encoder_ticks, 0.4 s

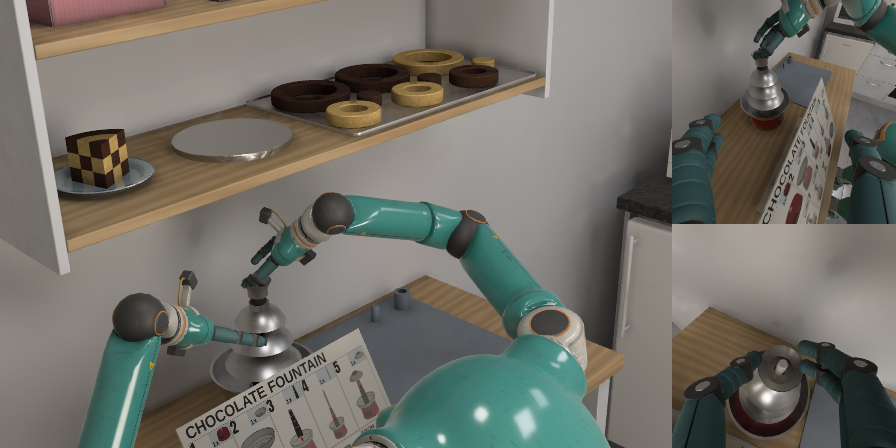R joints 102 51 -54 103 -118 85 -47, 578 -56 1215, 74 18 -65, 41 -89 21, 39, tips 0 -33 148, 12 23 147, -12 23 147. L joints 57 71 8 120 -67 83 -90, 385 180 1254, 35 -75 -56, -91 -42 0, 126, tips 0 75 145, 12 -74 147, -12 -74 147. Torso joints 476. Base. Camera -709 924 2002, 67 -62 -40, -69 -72 -4
3205,2627,1438,3222,711,3014,1512,39,0,-33,148,12,23,147,-12,23,147,2693,2856,2140,3414,1289,2991,1023,126,0,75,145,12,-74,147,-12,-74,147,476,0,0,2048

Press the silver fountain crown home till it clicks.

3205,2625,1437,3218,713,3013,1507,30,0,-25,145,12,23,147,-12,22,147,2690,2855,2140,3414,1288,2991,1022,126,0,75,145,12,-74,147,-12,-74,147,477,0,0,2048
